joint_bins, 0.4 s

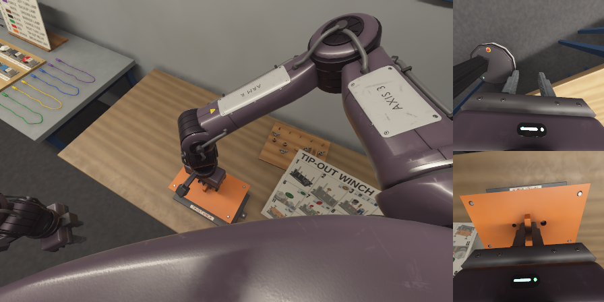R joints 91 7 -119 102 -62 -5 43, 360 9 996, 0 0 -100, 63 78 0, 12. L joints 93 92 -131 114 -54 -15 -144, 287 418 960, 0 0 -100, 95 32 0, 41. Torso joints 921. Base. Head -10 60. Camera 121 -8 1615, 49 -9 -87, -17 -98 0

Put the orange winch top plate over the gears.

124 126 125 123 131 126 125 0 128 128 128 128 128 128 128 96 128 128 128 128 128 128
